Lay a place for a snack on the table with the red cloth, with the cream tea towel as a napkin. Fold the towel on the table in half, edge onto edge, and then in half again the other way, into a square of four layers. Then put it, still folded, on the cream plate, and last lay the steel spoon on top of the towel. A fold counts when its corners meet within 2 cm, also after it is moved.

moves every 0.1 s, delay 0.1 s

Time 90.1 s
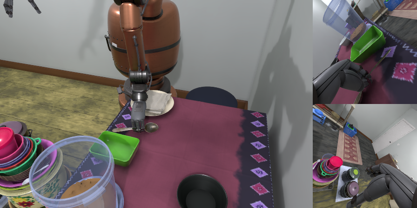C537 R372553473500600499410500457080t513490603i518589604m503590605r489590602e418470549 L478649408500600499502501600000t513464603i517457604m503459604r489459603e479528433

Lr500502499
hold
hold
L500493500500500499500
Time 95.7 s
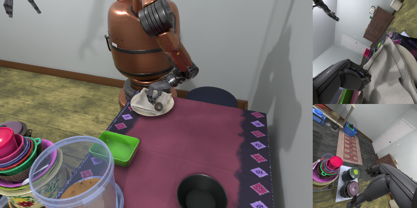C537 R372553473500600499410500457080t513490603i518589604m503590605r489590602e418470549 L492646450467591474592537511000t513461602i519456604m503460603r490463602e498551435

Lt500497499i499502499m500501500
Lt500501500i500499500m500499500r500499500
Lt500503500i500497500m499497500r500496500
Lt500505500i501495500m499495500r500494500
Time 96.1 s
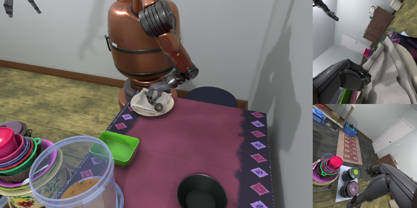C537 R372553473500600499410500457080t513490603i518589604m503590605r489590602e418470549 L492647450467591474592537511000t513462602i518455605m503459604r490463602e499552435

Lt500511501i500491500m499486501r499485501
Lt500511502i499491501m500487501r500487501
Lt500510502m501490501r500491500
Lr500492500
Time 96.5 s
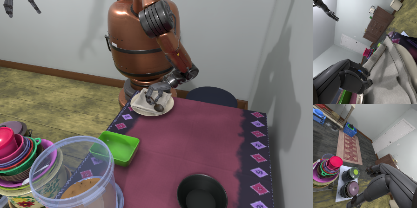C537 R372553473500600499410500457080t513490603i518589604m503590605r489590602e418470549 L492647450467591474592537511011t513471603i519447605m502448605r489451602e499552435

Lt500504501r500495500
Li500499500m500499500
Lm500499500
hold
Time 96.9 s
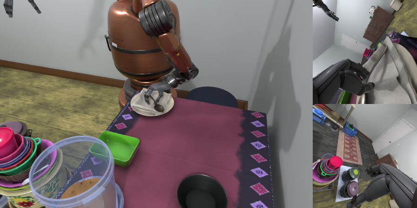C537 R372553473500600499410500457080t513490603i518589604m503590605r489590602e418470549 L492647450467591474592537511022t513478605i518444605m503444605r489443602e499552435

hold
L501489500
L501477500
L500466497
L500460494
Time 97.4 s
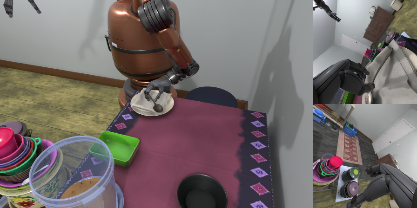C537 R372553473500600499410500457080t513490603i518589604m503590605r489590602e418470549 L492640450467591474593536511022t513478605i518444605m503443605r489443602e498548434

L500457489
L500457485
L500459483e491460499
L499464483
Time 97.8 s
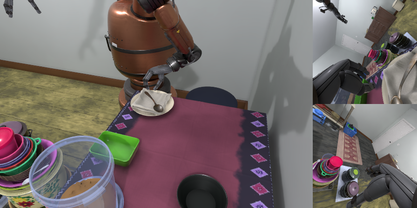C537 R372553473500600499410500457080t513490603i518589604m503590605r489590602e418470549 L492622445467591473593536511022t513478605i518444605m503443605r489443602e496530431

L499472486
L500481490
L501490495
hold
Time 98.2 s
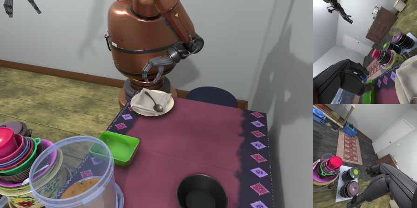C537 R372553473500600499410500457080t513490603i518589604m503590605r489590602e418470549 L492611439467591473593536511022t513478605i518444605m503443605r489443602e493517432

hold
hold
hold
hold
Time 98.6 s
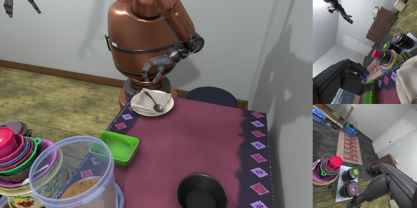C537 R372553473500600499410500457080t513490603i518589604m503590605r489590602e418470549 L492611439467591474593536511022t513478605i518444605m503443605r489443602e493516432

hold
hold
hold
hold
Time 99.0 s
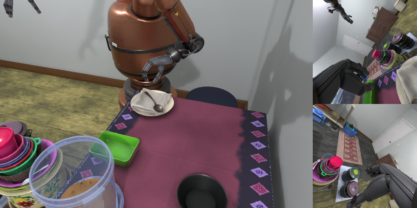C537 R372553473500600499410500457080t513490603i518589604m503590605r489590602e418470549 L492611439467591474592536511022t513478605i518444605m503443605r489443602e493516432

done
